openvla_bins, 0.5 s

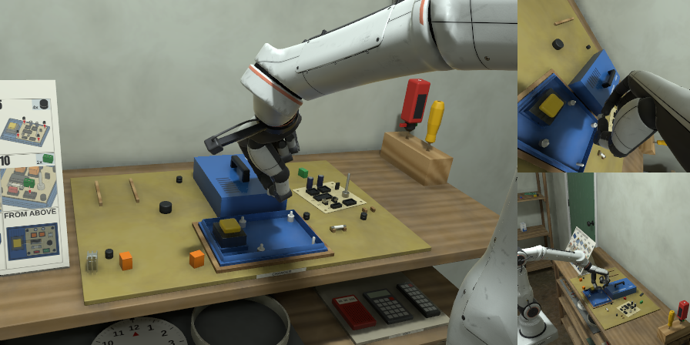R 30 36 915, 28 80 53, -37 -42 83, 0, tips 25 52 154, 26 80 156, 10 64 90, -15 60 80, -32 60 73. Base. Camera 1310, 9 -91 -41

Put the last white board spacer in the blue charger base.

183 166 103 128 128 128 0 127 129 128 128 128 128 128 128 128 128 128 128 128 128 128 128 128 128
